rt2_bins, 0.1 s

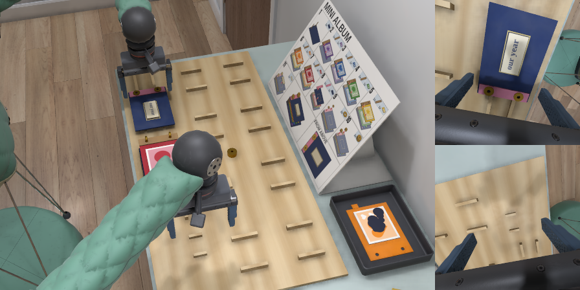R 503 -620 132, 0 0 -100, -99 17 0, 110. L 550 -94 61, 0 0 -100, -99 17 0, 110. Camera 290 -1256 1065, 25 64 -72, 92 -39 -2

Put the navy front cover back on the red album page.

0 128 128 128 128 128 128 0 128 128 120 128 128 128 0
